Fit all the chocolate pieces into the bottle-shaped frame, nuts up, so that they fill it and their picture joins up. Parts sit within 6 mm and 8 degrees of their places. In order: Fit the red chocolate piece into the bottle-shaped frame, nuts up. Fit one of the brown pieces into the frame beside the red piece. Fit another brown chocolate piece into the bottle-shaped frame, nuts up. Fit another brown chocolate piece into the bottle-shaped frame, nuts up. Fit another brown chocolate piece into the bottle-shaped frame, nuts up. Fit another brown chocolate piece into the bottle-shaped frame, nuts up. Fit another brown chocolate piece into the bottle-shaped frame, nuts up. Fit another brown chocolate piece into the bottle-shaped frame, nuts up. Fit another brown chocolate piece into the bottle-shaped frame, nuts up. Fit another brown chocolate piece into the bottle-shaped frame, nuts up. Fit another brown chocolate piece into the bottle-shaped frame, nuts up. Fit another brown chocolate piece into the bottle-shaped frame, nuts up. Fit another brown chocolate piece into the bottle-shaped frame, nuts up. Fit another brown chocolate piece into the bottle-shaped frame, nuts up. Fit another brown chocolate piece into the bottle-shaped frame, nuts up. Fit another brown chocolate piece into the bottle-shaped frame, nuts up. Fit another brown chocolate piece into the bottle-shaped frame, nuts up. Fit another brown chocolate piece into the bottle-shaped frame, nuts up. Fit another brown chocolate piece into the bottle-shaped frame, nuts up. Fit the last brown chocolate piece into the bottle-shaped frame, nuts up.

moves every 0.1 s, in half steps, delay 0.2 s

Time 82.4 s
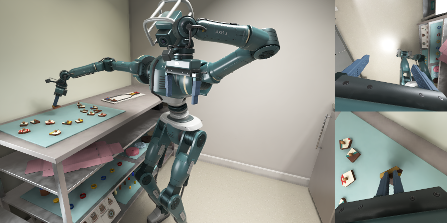C518 R311598566462591486468501595011e399532608 L511540406500600500435500576110e583494428

R548496569500540500500
R548498569500540498500
R546498568500538498500
R546498568500538500500
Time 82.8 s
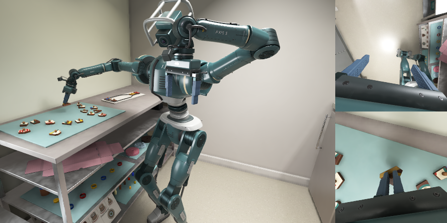C518 R321597581460592498496501600011e409535620 L511540406500600500435500576110e583494428

R548498569500538500500
R548498569500538500500e548526534
R545498570500538498500
R546498568500540498500
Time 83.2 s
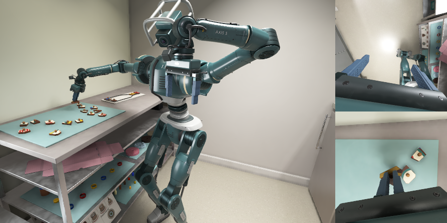C518 R332596595461592509524501597011e420539628 L511540406500600500435500576110e583494428

R548498569502540498500
R548498569500538500500
R547498571500538500500e545514521
R547500571500538500500e540518516
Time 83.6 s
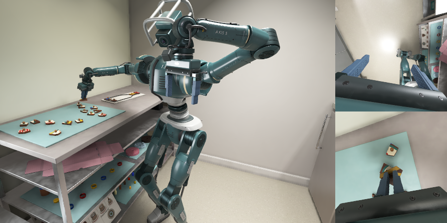C518 R342596610466592520551500586011e429542633 L511540406500600500435500576110e583494428

R546500568500538498500e538516514
R546500568500538498500
R548500569502538500500
R548500569502538500500
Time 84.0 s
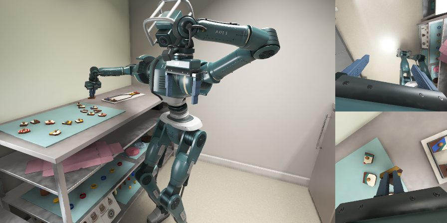C518 R352596624473592528573500568011e438545636 L511540406500600500435500576110e583493428

R548500569500538500500e535510509
R548502569500538498500e531514506
R546502568500538500500
R546500568500538500500
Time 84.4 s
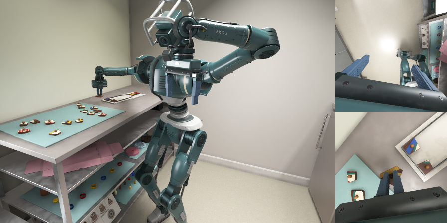C518 R363596639482592535589500545011e446547638 L511540406500600500435500576110e583494428

R548502569502540498500
R548502569502538498500e524510503
R548502569500538500500
R548502569500538500500
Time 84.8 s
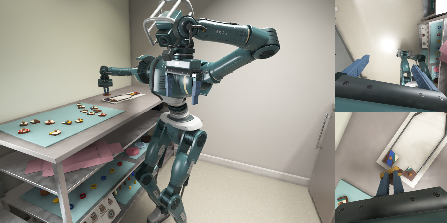C518 R373596653493592539598499518011e452548639 L512540406500600500435500576110e583494428

R548502569500538500500
R546502568502538500500e514504501
R546504568502538500500e510506500
R548504569500538500500e504502501
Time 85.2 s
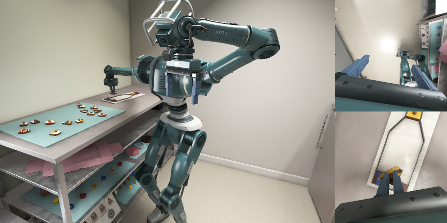C518 R383597668504592539599500490011e456549640 L511540406500600500435500576110e583494428

R548504569500538500500e502500500
R548502569500538500500e498500500
R546502568502538500500
R546504568502538498500
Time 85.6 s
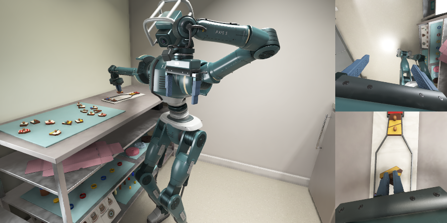C518 R393598683515592536592500462011e457549639 L511540406500600500435500576110e583494428

R544504566502538498500
R541502559500534500500
R533502547500528500500
R524508533502518500500
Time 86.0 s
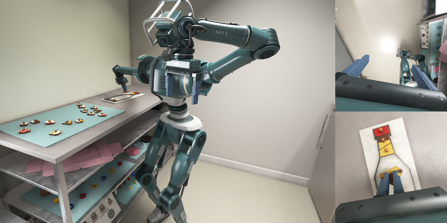C518 R403598697525592531578499437011e452547639 L511540406500600500435500576110e583494428

R513516519502510500500
R504528509
R499534504
R500526500
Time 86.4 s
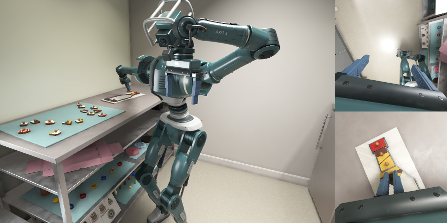C518 R408601703529592528570500428011e449547639 L511540406500600500435500576110e583494428

R500512500500500500500
hold
hold
hold
